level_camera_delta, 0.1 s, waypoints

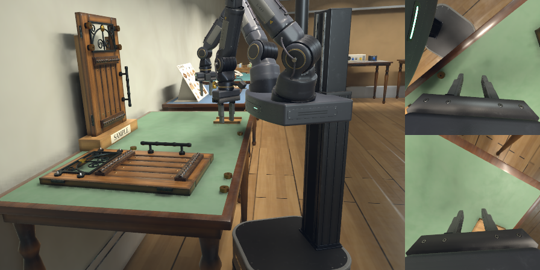R 12 253 1822, 0 100 0, 95 0 32, 42. L 89 288 1296, 0 100 -1, -80 0 -60, 42. Base. Camera 385, -1 26 97, 100 4 0

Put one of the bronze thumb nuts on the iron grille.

R500500500500500500500 L500500500501499500500 B450451500
